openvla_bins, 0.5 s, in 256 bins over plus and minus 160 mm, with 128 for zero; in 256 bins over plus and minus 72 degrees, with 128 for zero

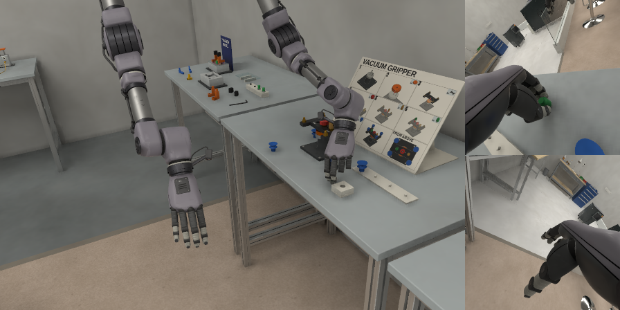R -90 181 973, 8 89 46, 23 43 -87, 96, tips 15 -12 123, 26 105 124, 5 106 125, -16 106 122, -40 102 103. L 304 60 1165, 8 89 45, 44 -44 78, 14, tips 15 -33 124, 22 -62 125, 5 -60 125, -11 -40 61, -27 -38 55. Base. Camera 640, -8 -89 -46

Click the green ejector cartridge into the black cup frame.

128 128 128 128 128 128 255 128 128 128 128 128 128 128 128 128 128 128 128 128 128 128 126 108 118 128 128 128 0 128 128 128 128 128 128 128 129 128 128 128 126 128 128 126 128 128 128
